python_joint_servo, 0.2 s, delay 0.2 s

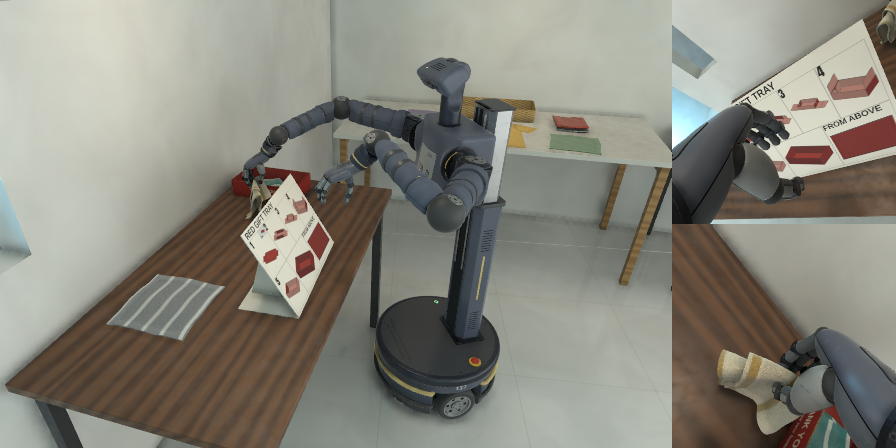R joints 101 45 -110 76 72 -54 51, 696 -317 910, 0 0 -100, 98 -18 0, 10, tips 15 38 123, 21 63 125, 4 64 125, -13 60 122, -28 62 109. L joints 98 55 -73 128 71 -84 60, 480 156 1055, 10 -2 -99, -97 23 -10, 52, tips 15 -13 124, 21 -80 125, 4 -80 126, -13 -81 122, -27 -83 110. Torso joints 614. Base. Camera 753 1405 1703, -19 -85 -50, -97 22 -1
right.servo_j([1.763, 0.782, -1.917, 1.329, 1.264, -0.938, 0.883])
right.gripper.move(0.010)
right.move_thumb(0.015, 0.038, 0.123)
right.move_index(0.021, 0.063, 0.125)
right.move_middle(0.004, 0.064, 0.125)
right.move_ring(-0.013, 0.060, 0.122)
right.move_little(-0.028, 0.062, 0.109)
left.servo_j([1.708, 0.954, -1.267, 2.230, 1.239, -1.474, 1.042])
left.gripper.move(0.052)
left.move_thumb(0.015, -0.013, 0.124)
left.move_index(0.021, -0.080, 0.125)
left.move_middle(0.004, -0.080, 0.126)
left.move_ring(-0.013, -0.081, 0.122)
left.move_little(-0.027, -0.083, 0.110)
torso.move(0.614)
base.move(0.000, 0.000, 0.000)

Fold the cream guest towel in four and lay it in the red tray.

right.servo_j([1.866, 0.878, -1.894, 1.470, 1.267, -1.106, 0.964])
right.gripper.move(0.000)
right.move_thumb(0.016, 0.044, 0.121)
right.move_index(0.020, 0.060, 0.124)
right.move_middle(0.004, 0.062, 0.124)
right.move_ring(-0.013, 0.059, 0.121)
right.move_little(-0.028, 0.061, 0.109)
left.servo_j([1.708, 0.953, -1.268, 2.231, 1.238, -1.473, 1.043])
